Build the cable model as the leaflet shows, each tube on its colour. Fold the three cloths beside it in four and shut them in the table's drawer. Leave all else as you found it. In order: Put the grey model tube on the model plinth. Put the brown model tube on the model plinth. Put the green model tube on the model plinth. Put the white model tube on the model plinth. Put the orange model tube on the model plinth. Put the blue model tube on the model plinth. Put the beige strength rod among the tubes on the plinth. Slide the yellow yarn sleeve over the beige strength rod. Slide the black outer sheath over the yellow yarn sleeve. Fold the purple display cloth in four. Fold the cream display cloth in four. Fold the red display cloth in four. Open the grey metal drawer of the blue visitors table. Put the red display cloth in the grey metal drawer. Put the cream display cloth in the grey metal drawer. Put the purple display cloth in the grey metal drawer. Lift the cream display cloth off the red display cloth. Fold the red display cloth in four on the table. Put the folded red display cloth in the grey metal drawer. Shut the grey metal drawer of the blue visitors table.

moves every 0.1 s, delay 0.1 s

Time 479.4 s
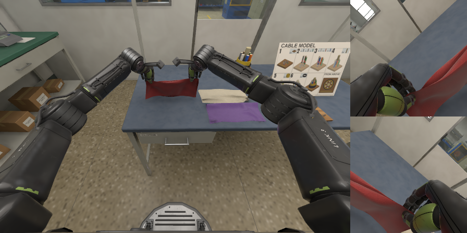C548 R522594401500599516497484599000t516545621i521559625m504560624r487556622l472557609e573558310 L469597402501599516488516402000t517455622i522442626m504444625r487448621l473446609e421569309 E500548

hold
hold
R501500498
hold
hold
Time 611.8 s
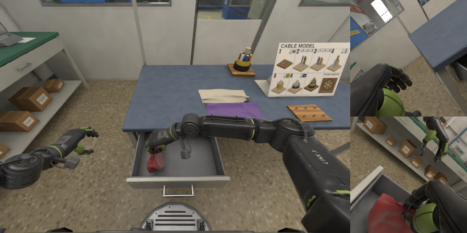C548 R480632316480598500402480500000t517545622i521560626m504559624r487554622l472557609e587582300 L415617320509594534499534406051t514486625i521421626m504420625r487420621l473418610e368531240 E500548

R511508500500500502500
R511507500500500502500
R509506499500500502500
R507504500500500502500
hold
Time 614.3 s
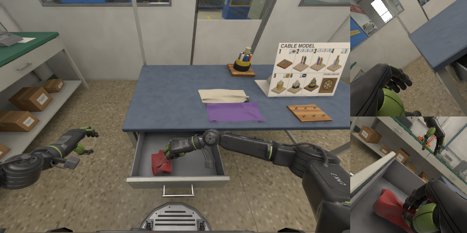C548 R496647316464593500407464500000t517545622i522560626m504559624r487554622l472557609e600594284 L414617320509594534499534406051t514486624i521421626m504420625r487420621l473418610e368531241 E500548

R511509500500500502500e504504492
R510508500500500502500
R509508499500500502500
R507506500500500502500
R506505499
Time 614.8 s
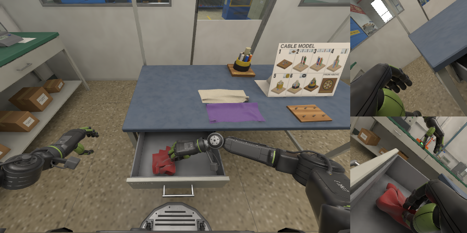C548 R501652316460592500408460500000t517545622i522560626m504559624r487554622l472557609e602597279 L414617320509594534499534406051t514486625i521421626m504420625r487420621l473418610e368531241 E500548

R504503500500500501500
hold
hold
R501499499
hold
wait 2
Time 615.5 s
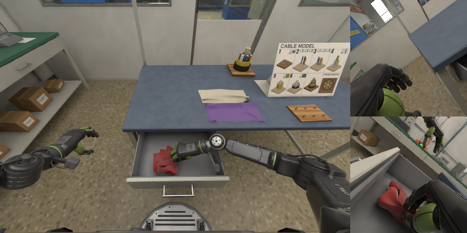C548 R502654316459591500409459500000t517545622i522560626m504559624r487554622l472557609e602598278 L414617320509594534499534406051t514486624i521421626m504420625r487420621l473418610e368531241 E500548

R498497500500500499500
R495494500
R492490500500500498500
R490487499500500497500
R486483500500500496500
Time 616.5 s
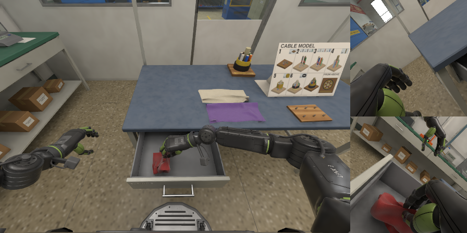C548 R490640317471596500404471500000t517545622i522560626m504559624r487554622l472557609e596586293 L415617320509594534499534406051t514486624i521421626m504420625r487420621l473418610e368531240 E500548

R486479500500500496500
R486478500500500496500
R486478500500500496500
R487478500500500496500
R488478500500500496500
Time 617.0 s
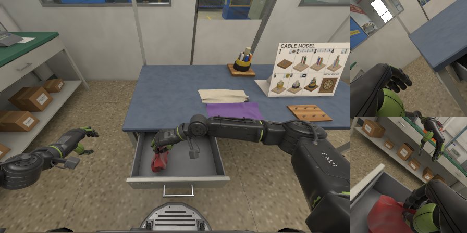C548 R483631317477597500403477500000t517545622i522560626m504559624r487554622l472557609e590580299 L415617320509594534499534406051t514486624i521421626m504420625r487420621l473418610e368531240 E500548

R488477501501500496500
R487477501501500496500
R487477500500500497500
R488478500500500497500e484482511
R488478501500500497500
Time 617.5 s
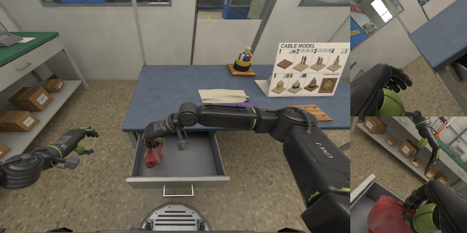C548 R476618318485599500401485500000t517545622i522560626m504559624r487554622l472557609e581570306 L415617320509594534499534406051t514486624i521421626m504420625r487420621l473418610e368531240 E500548

R488477501500500497500
R488477501500500497500
R488477502
R488478501500500498500
R486479501500500497500
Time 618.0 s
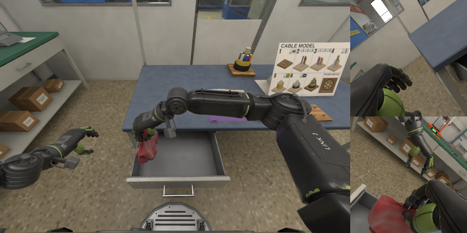C548 R469606319490600500400490500000t517545622i521560626m504559624r487554622l472557609e573562311 L415617320509594534499534406051t514486624i521421626m504420625r487420621l473418610e368531240 E500548

R484480501
R482483501500500499500
R480487501
R478490501
R477493500501500500500e476493502
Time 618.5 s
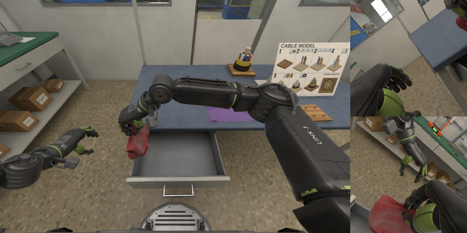C548 R459599320493600499400493500000t517545622i521560626m504559624r487554622l472557609e561558313 L415617320509594534499534406051t514486624i521421626m504420625r487420621l473418610e368531240 E500548

R477495500e475494501
R477497500e476497500
R477501500e476501499
R479505500e475502499
R485510500
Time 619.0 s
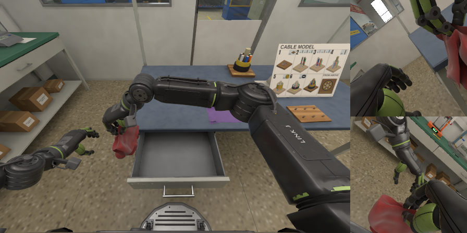C548 R447600320493600500400493500000t517545622i521560626m504559624r487554622l472557609e551557313 L415618320509594534499534406051t514486624i521421626m504420625r487420621l473418610e368533241 E500548

R491514500
R496514500
R500514499
R501512499
R500510499
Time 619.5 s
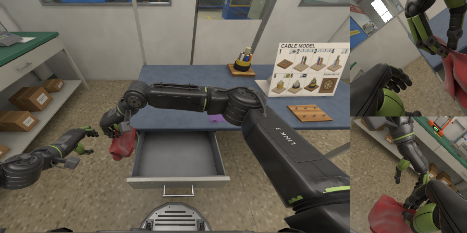C548 R443607321493600500400493500000t517545622i521560626m504559624r487554622l472557609e546561312 L415617320509594534499534406051t514486624i521421626m504420625r487420621l473418610e368531240 E500548

R500507499
R501505499
hold
hold
hold
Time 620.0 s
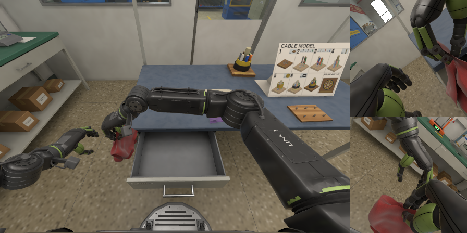C548 R443610321493600500400493500000t517545622i521560626m504559624r487554622l472557609e546563312 L415617320509594534499534406051t514486625i521421626m504420625r487420621l473418610e368531240 E500548

hold
hold
hold
hold
hold
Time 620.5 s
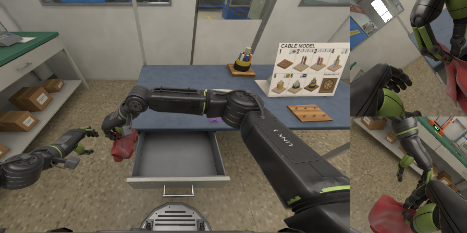C548 R443609321493600500400493500000t517545622i521560626m504559624r487554622l472557609e546563312 L415617320509594534499534406051t514486625i521421626m504420625r487420621l473418610e368531240 E500548

hold
R501501499
R503503498
R504506496500500501500
R505507496
R507510495500500501500
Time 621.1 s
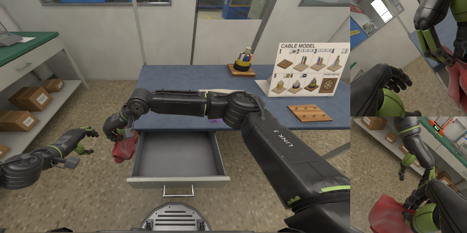C548 R444612320492600500400492500000t517545622i521560626m504559624r487554622l472557609e547564312 L415617320509594534499534406051t514486624i521421626m504420625r487420621l473418610e368531240 E500548

R509511495500500502500
R511511495
R513510496500500503500
R514508497500500505500e518507499
R516506498500500505500
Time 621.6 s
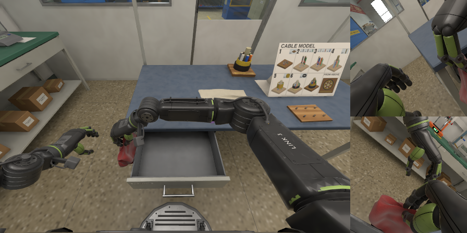C548 R450618318487599500401487500000t517545622i521560626m504559624r487554622l472557609e555569312 L415617320509594534499534406051t514486624i521421626m504420625r487420621l473418610e368531240 E500548

R517504499500500505500
R517504499499500505500
R517503500499500505500
R517504500500500505500
R517505499500500506500
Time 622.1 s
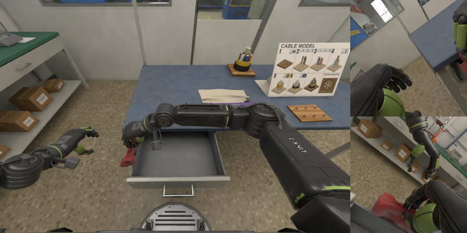C548 R457620318478598500402478501000t517545622i521560626m504559624r487554622l472557609e565573310 L415617320509594534499534406051t514486624i521421626m504420625r487420621l473418610e368531240 E500548

R517506499500500506500
R516507500500500506500
R515507500500500505500
R515508499500500505500
R514508499500500506500
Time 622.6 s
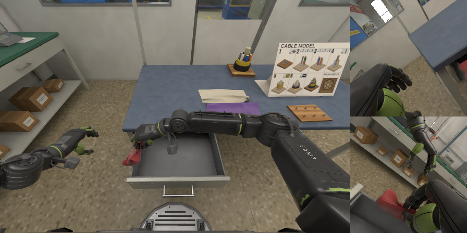C548 R465625318468595500405468501000t517545622i522560626m504559624r487554622l472557609e577580305 L415617320509594534499534406051t514486624i521421626m504420625r487420621l473418610e368531240 E500548

R514510500500500505500
R513511500500500503500
R511512500500500502500
R509513499500499502500
R508514499
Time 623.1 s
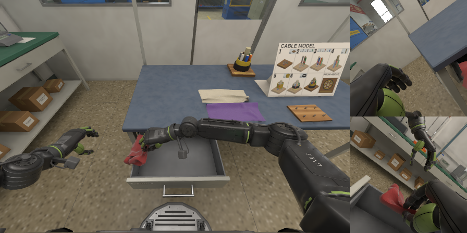C548 R471631318462592500408462500000t517545622i522560626m504559624r487554622l472557609e583586300 L415617320509594534499534406051t514486624i521421626m504420625r487420621l473418610e368531240 E500548

R508514500500500501500
R507513500500501502500
R507514499
R506515499
R506515500e501507495
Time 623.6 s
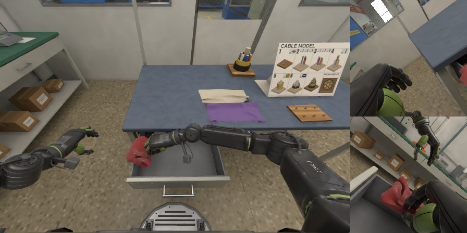C548 R474639319460592500408460501000t517545622i522560626m504559624r487554622l472557609e585592295 L415617320509594534499534406051t514486624i521421626m504420625r487420621l473418610e368531241 E500548

R505515500e500507495
R505514500e499508495
R503512499e499508495
R503510499e499507496
R502507499e499505497
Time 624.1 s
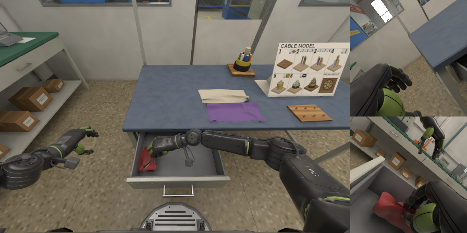C548 R476647319460592500408460501000t517545622i522560626m504559624r487554622l472557609e585596293 L415617320509594534499534406051t514486625i521421626m504420625r487420621l473418610e368531241 E500548

R502505500e499503498
Re499501499
hold
R501499499
hold
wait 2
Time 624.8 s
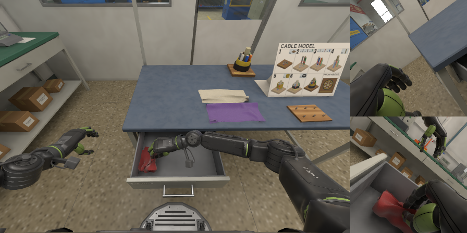C548 R476648319460592500408460501000t517545622i522560626m504559624r487554622l472557609e585597292 L415617320509594534499534406051t514486624i521421626m504420625r487420621l473418610e368531241 E500548

hold
R503501500
R506502500500499501500
R509503500
R511504500
R511505500500500501500
R512505500
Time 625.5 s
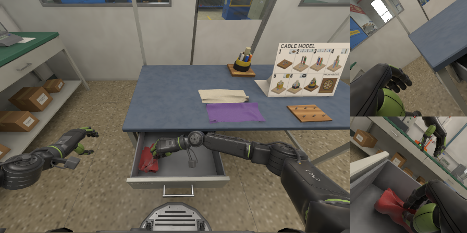C548 R480650319459591500409459500000t517545622i522560626m504559624r487554622l472557609e587599289 L415617320509594534499534406051t514486625i521421626m504420625r487420621l473418610e368531241 E500548

R512504501501500501500
R512504501501500501500
R512504500500500501500
R513504500
R513504500500500501500
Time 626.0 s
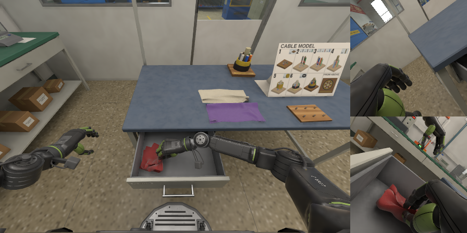C548 R486653319457590500410457500000t517545622i522560626m504559624r487554622l472557609e591601284 L415617320509594534499534406051t514486624i521421626m504420625r487420621l473418610e368531241 E500548

R513503501
R513503500
R512502501e507499496
R511502500500500501500e506499497
R510501500
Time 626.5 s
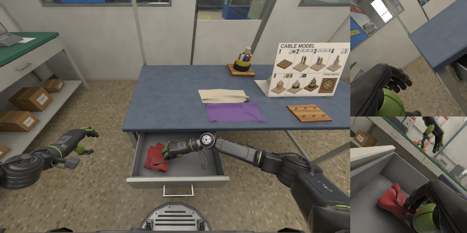C548 R493655320456590500410456500000t517545622i522560626m504559624r487554622l472557609e595602281 L415617320509594534499534406051t514486624i521421626m504420625r487420621l473418610e368531241 E500548

R507501499
R505500499
R503500500
hold
hold
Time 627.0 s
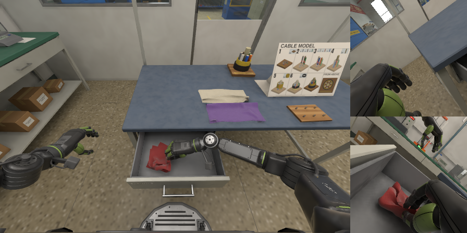C548 R495656320456590500410456500000t517545622i522560626m504559624r487554622l472557609e596602280 L414617320509594534499534406051t514486624i521421626m504420625r487420621l473418610e368531241 E500548

hold
Rt500512495i499488496m500496499r500501500
Rt499502499i499494498m500499500r500504500l500504500
Rt499490502i499500499m500502500r500508500l500507500
Rt498486503i500503500m500503501r500508500l500508500
Rt499485502m500504500
Rt499492501m500502500
